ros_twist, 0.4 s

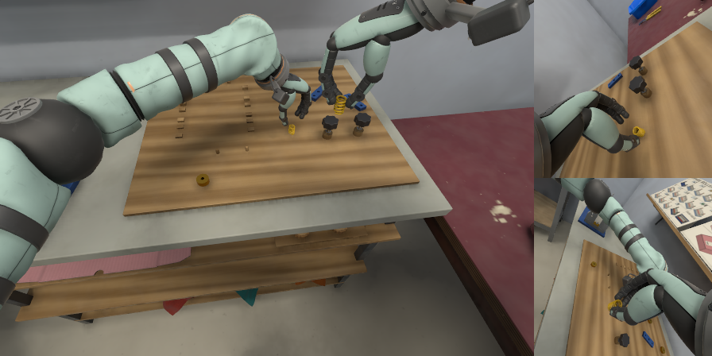R 515 -99 216, 0 0 -100, 51 86 0, 8, tips 13 28 104, 18 51 105, 4 48 105. L 680 -59 57, 0 0 -100, -62 78 0, 31, tips 13 -17 104, 18 -61 105, 3 -61 105. Base. Head 0 34. Camera 234 -1 401, 62 0 -78, 0 -100 0

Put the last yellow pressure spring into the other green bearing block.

right_twist: {linear: {x: 0.000, y: 0.000, z: 0.000}, angular: {x: 0.00, y: 0.00, z: 0.00}}
right_gripper: {position: 0.000}
right_thumb: {thumb_x: 0.000, thumb_y: 0.003, thumb_z: 0.000}
right_index: {index_x: 0.000, index_y: -0.003, index_z: 0.000}
right_middle: {middle_x: 0.000, middle_y: 0.000, middle_z: 0.000}
left_twist: {linear: {x: 0.003, y: 0.000, z: -0.045}, angular: {x: 0.00, y: 0.00, z: 0.00}}
left_gripper: {position: 0.031}
left_thumb: {thumb_x: 0.000, thumb_y: 0.000, thumb_z: 0.000}
left_index: {index_x: 0.000, index_y: 0.000, index_z: 0.000}
left_middle: {middle_x: 0.000, middle_y: 0.000, middle_z: 0.000}
cmd_vel: {linear: {x: 0.000, y: 0.000}, angular: {z: 0.000}}
head: {pan: 0.00, tilt: 0.00}
